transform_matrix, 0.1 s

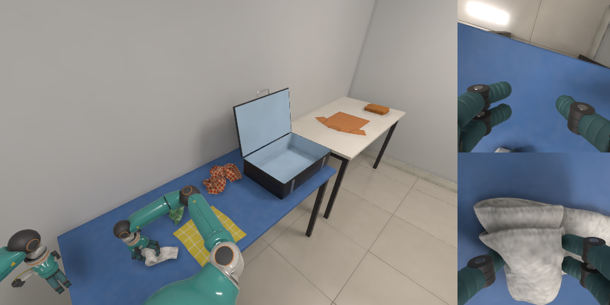R 470 -68 27, -8 -25 -97, -34 -90 26, 49, tips 0 -34 145, 12 33 146, -12 32 146. L 462 232 203, 0 0 -100, 97 24 0, 40, tips 0 29 146, 12 -28 146, -12 -28 146. Base. Camera -232 22 1011, 63 -53 -56, -65 -76 -1
right matrix: 0.935 -0.345 -0.085 0.470 -0.355 -0.902 -0.246 -0.068 0.008 0.260 -0.966 0.027; gripper: 0.049; thumb: 0.000 -0.034 0.145; index: 0.012 0.033 0.146; middle: -0.012 0.032 0.146
left matrix: -0.236 0.972 0.004 0.462 0.972 0.236 -0.004 0.232 -0.005 0.003 -1.000 0.203; gripper: 0.040; thumb: 0.000 0.029 0.146; index: 0.012 -0.028 0.146; middle: -0.012 -0.028 0.146
base: 0.000 0.000 0.000

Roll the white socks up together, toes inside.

right gripper: 0.040; thumb: 0.000 -0.029 0.145; index: 0.012 0.028 0.146; middle: -0.012 0.027 0.146
left gripper: 0.041; thumb: 0.000 0.030 0.145; index: 0.012 -0.029 0.146; middle: -0.012 -0.029 0.146
